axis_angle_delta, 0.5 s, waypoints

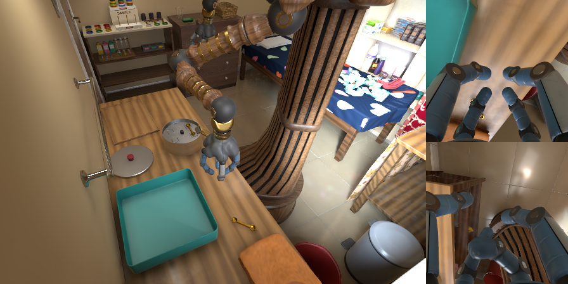R 480 -367 219, 14 -1 -99, -99 6 -14, 19, tips 0 -64 179, 23 0 179, 0 -26 113, -22 -1 179. L 265 548 113, 2 2 -100, 23 -97 -2, 34, tips 0 27 179, 27 0 179, 0 -27 179, -27 0 179. Base. Camera 215 1134 798, 9 -73 -67, -99 -14 1

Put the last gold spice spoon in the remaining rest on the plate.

right position: 0.0 0.1 0.0; rotation: -0.98 0.16 -0.07 0.1; gripper: 1.8; thumb: 0.0 0.0 0.0; index: 0.0 0.0 0.0; middle: 0.0 0.0 0.0; ring: 0.0 0.0 0.0
left position: -10.7 14.4 -4.6; rotation: 0.21 0.14 0.97 14.2; gripper: 3.4; thumb: 0.0 0.0 0.0; index: 0.0 0.0 0.0; middle: 0.0 0.0 0.0; ring: 0.0 0.0 0.0
base: 0.0 0.0 0.0
